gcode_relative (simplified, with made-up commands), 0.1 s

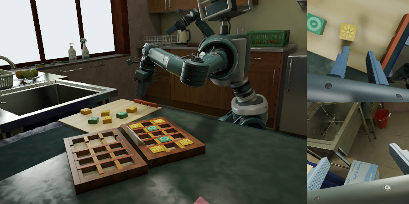R 401 -317 351, 84 16 -51, 12 -99 -11, 110. L 383 321 94, 30 -6 -95, -20 -98 -1, 32. Base. Camera -9 1340 391, 30 -91 -30, -95 -30 -4

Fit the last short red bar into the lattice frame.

T2 G91 G1 X-0.3 Y-22.2 Z-1.0 A-0.1 B0.4 C-3.1 S31.7
